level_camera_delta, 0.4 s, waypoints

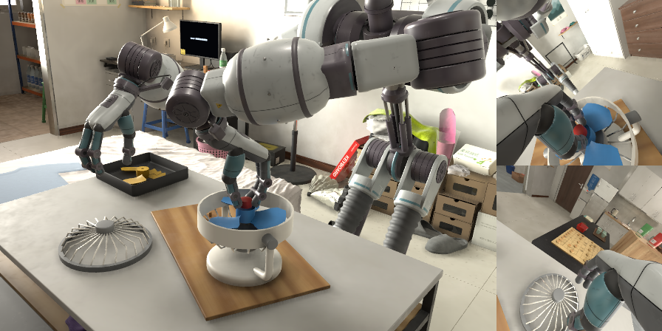R -315 385 1012, 0 100 -1, -64 -1 -77, 62, tips 21 17 153, 34 99 155, 9 99 154. L 5 409 879, -1 100 1, -84 0 -55, 17, tips 21 -39 153, 34 -76 154, 8 -76 154. Camera 586, 1 36 93, 100 -3 0

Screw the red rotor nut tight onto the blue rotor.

R500500501500500500499t500500500i500500500m500500500 L500500503498549499486t500476491i498512496m500510495
